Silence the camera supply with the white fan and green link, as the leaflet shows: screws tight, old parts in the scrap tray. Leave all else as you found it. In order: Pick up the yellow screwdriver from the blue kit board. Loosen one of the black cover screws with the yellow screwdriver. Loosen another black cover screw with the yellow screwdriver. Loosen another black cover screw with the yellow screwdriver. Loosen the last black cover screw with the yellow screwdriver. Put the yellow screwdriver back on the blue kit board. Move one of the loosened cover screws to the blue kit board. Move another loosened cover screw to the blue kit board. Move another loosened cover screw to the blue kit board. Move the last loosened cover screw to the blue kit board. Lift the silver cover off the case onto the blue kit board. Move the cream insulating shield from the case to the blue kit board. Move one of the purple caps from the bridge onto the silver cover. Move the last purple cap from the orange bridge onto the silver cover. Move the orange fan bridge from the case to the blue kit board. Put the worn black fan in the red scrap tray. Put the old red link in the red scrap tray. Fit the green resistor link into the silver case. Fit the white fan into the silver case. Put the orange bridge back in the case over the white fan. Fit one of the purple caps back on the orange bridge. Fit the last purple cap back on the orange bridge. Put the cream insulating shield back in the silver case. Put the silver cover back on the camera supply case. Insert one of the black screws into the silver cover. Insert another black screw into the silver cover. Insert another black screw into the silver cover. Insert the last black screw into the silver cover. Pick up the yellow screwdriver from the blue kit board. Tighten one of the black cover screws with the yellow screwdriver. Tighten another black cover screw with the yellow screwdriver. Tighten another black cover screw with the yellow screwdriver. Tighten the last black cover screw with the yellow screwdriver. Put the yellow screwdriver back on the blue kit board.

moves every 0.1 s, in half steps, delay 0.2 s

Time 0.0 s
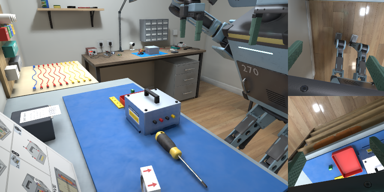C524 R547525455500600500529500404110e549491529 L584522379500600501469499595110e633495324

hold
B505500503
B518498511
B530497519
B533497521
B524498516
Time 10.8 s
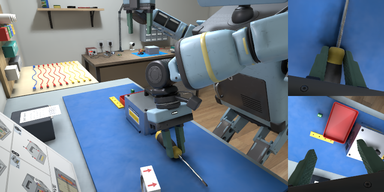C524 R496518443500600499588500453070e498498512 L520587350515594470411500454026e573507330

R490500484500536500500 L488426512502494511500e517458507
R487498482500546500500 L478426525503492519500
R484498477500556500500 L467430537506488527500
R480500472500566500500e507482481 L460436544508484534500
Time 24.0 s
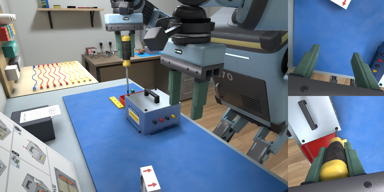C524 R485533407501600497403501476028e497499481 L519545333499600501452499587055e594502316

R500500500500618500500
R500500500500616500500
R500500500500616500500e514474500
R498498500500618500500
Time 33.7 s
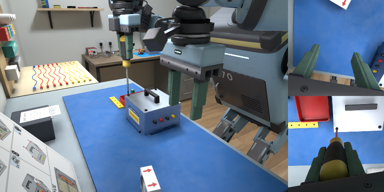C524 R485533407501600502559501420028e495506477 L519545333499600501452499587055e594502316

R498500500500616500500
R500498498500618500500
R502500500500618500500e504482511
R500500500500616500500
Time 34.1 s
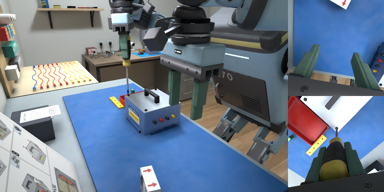C524 R485533407503600500479500402028e496503478 L519545333499600501452499587055e594502316

R500500500500616500500
R500500500500618500500
R498498498500618500500
R498500500500618500500e509478506
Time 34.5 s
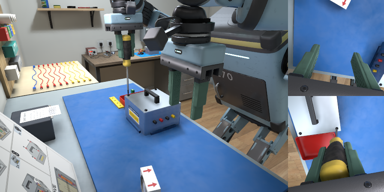C524 R485533407502600498411501455028e497500481 L519545333499600501452499587055e594502316

R500500500500616500500
R500498500500616500500
R500498500500618500500
R500500500500618500500e514474500
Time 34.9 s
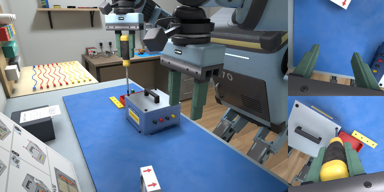C524 R485533407499600496409501541028e499496482 L519545333499600501452499587055e594502316

R500500500500616500500
R500500500500616500500
R500500500500618498500
R500500502500618500500e517472493
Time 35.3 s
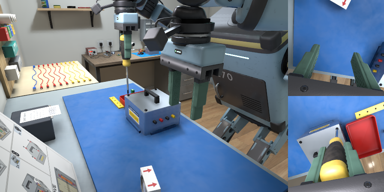C524 R485533407497600497475502597028e501491482 L519545333499600501452499587055e594502316

R500500502502616500500
R500498500500616500500
R500500500500610500500
R500500502500568500500
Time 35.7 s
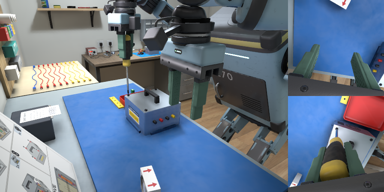C524 R485533407497600500560502580028e505486481 L519545333499600501452499587055e594502316

R500498500500524500500
hold
hold
R502510500
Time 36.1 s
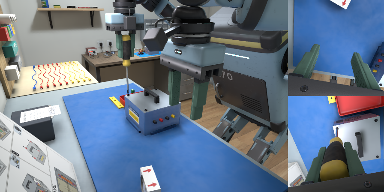C524 R484533407497600501588502548028e507484480 L519545333499600501452499587055e594502316

R502520498500492500500e487516504
R500514500500450500500e479528507
R498510500500406498500e478530509
R498510500500386498500
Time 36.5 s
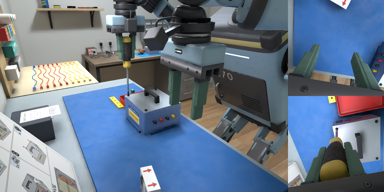C524 R485534407497600501584502555029e506485480 L519545333499600501452499587055e594502316

R498510500500382498500
R498510500500380498500
R498510500500380498500
R500510500500382498500
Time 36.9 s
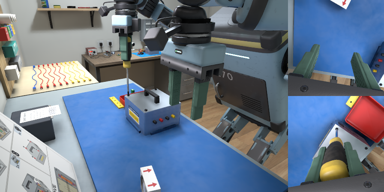C524 R485534407497600499514501599028e502490482 L519545333499600501452499587055e594502316

R500510500500382498500e489520504
R500510500500388498500e495510505
R500510500500394498500e493514503
R500510500500392498500e490522500
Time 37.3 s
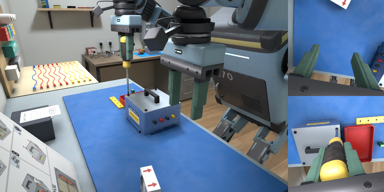C524 R485534407498600497432501574028e499495482 L519545333499600501452499587055e594502316

R500510500500386498500e488526498
R500510500500382498500e490524496
R500510500500380498500e492520497
R500510500500380498500
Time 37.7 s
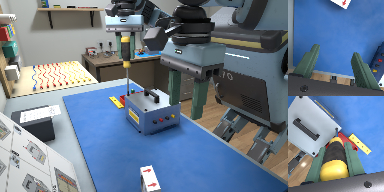C524 R485534407500600497400500499028e498498482 L519545333499600501452499587055e594502316

R498510502500382498500
R498510502500382498500
R498510502500380498500
R500510500500380500500
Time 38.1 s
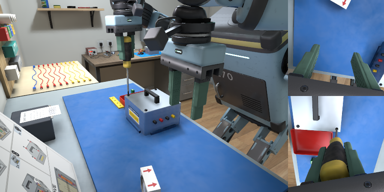C524 R485534407502600499438500422028e496502480 L519545333499600501452499587055e594502316

R500510500500382500500e497512495
R498510500500382498500
R498510500500382498500
R498502500500416498500
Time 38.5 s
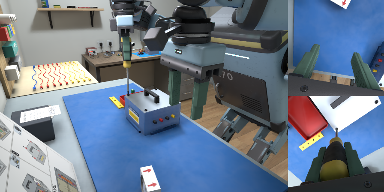C524 R485534407501600501523501403028e496505478 L519545333499600501452499587055e594502316

R498492500
R500488500500528500500
R502492500500582500500
R500498500500608500500
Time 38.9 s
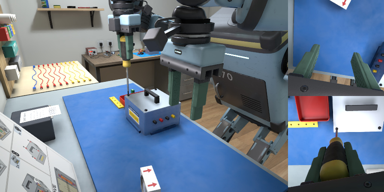C524 R485533407501600502562501422028e495506477 L519545333499600501452499587055e594502316

R498500500500616500500
R500500500500618500500
R500500500500616500500
R500498500500616500500
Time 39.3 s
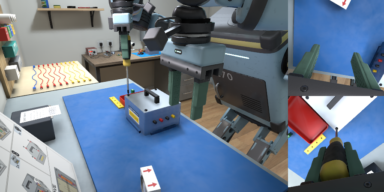C524 R485533407503600500486501401028e496504478 L519545333499600501452499587055e594502316

R500498498500618500500
R500500498500618500500
R500500500500616500500e507480509
R500498500500616500500
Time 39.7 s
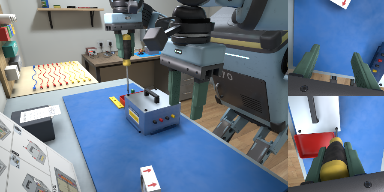C524 R485533407502600498414500449028e496502480 L519545333499600501452499587055e594502316

R500498500500618500500
R500500500500618500500
R498500500500618500500e510478504
R498500502500618500500
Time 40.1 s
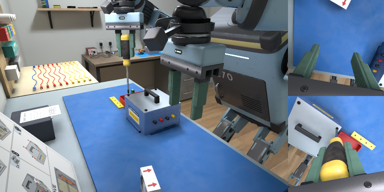C524 R485533407500600496406501535028e498499481 L519545333499600501452499587055e594502316

R500500500500616500500
R500500500500616498500
R500498500500618500500e515474496
R500498500502618500500
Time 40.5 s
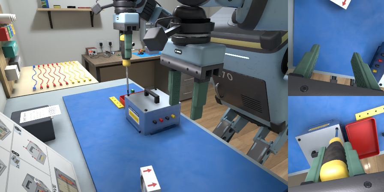C524 R485533407498600497469502595028e499494482 L519545333499600501452499587055e594502316

R502500500500616500500
R500502502500616500500
R500500502500616500500e517476493
R500498500500582500500
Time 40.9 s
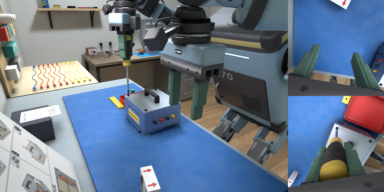C524 R485533407497600500554502584028e502490481 L519545333499600501452499587055e594502316

R500498500500534500500
hold
hold
R500510500
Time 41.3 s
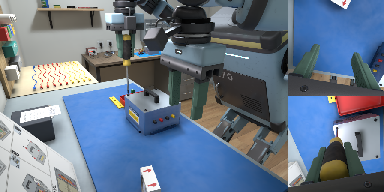C524 R485533407497600501587502549028e505486480 L519545333499600501452499587055e594502316

R502518500500492500500
R500514500500452500500
R500510500500408500500
R498510498500388498500
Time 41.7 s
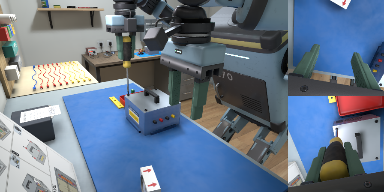C524 R485534407497600501584502555029e504487481 L519545333499600501452499587055e594502316

R498510498500382498500
R498510500500382498500e485522506
R500510500500384500500
R500510498500384500500
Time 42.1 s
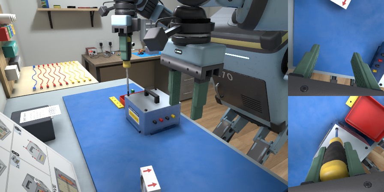C524 R485534407497600499515502599028e501491481 L519545333499600501452499587055e594502316

R500510498500382500500
R498510500500382498500
R498510500500384498500
R500510500500384498500e492520501
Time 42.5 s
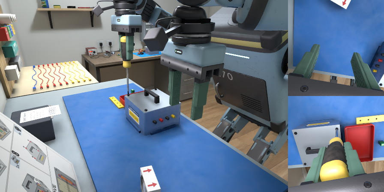C524 R485534407498600497434501575028e499496482 L519545333499600501452499587055e594502316

R500510500500382500500e492520499
R500510500500382500500e492520497
R498510500500384498500
R498510500500384498500
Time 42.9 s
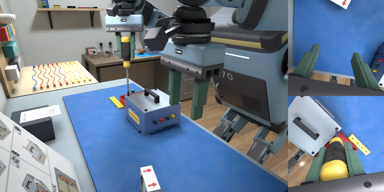C524 R485534407500600497400500497028e497500481 L519545333499600501452499587055e594502316

R500510500500382498500
R500510500500382500500
R500510500500390500500
R498510500500432498500
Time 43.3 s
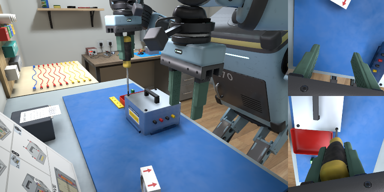C524 R485534407502600499439500421028e496503480 L519545333499600501452499587055e594502316

R498510500500476498500
hold
hold
R500494500e506482501
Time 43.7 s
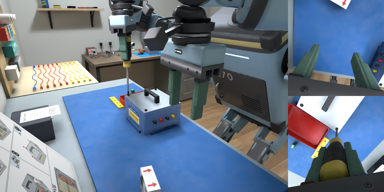C524 R485534407502600500476500403028e495506478 L519545333499600501452499587055e594502316

R500478500500506500500e510472500
R504472501500542500500e510474502
R508480503500580500500
R511486506500596500500
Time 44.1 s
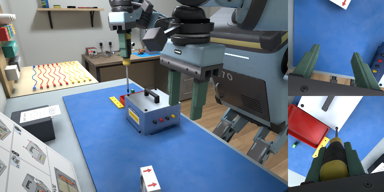C524 R485531407502600500470500405028e496503479 L519545333499600501452499587055e594502316

R515490509500600500500
R520492512500600500500
R524492512500600500500e510472526
R528494515500600500500
